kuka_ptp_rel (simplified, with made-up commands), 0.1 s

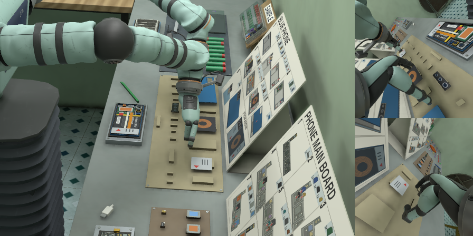R joints 107 27 -110 69 -123 115 -68, 558 -129 54, 0 0 -100, -1 -100 0, 34, tips 13 8 93, 13 72 94, 5 37 62. L joints 87 49 -80 79 137 -63 -36, 549 83 66, 0 2 -100, -1 100 2, 81, tips 13 11 103, 18 -89 104, 4 -90 106. Torso joints 229. Base. Camera 530 -1356 853, -1 86 -52, 100 4 5

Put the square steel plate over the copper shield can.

R: PTP_REL {A1 -0.24, A2 0.18, A3 -0.23, A4 -0.82, A5 0.00, A6 -0.41, A7 -0.73}
R: GRIP(34.6)
